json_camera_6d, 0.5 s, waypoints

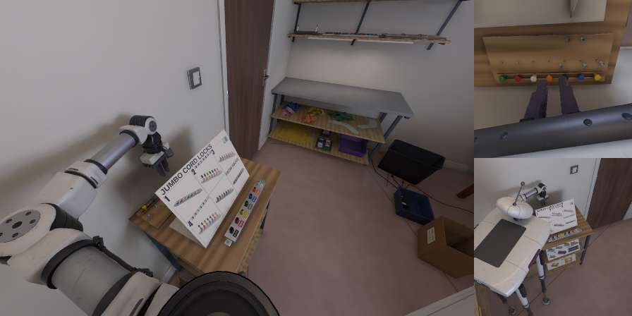R -313 58 691, 2 76 65, -29 63 -72, 19. Base. Camera 674, 0 -75 -66
{"arm": {"position": [-0.313, 0.058, 0.691], "rotation": [0.958, 0.172, -0.229, -0.286, 0.632, -0.720], "gripper": 0.019}, "base": [0.000, 0.000, 0.000]}

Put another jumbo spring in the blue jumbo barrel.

{"arm": {"position": [-0.338, 0.155, 0.761], "rotation": [0.950, 0.197, -0.242, -0.312, 0.625, -0.716], "gripper": 0.019}, "base": [0.000, 0.000, 0.000]}
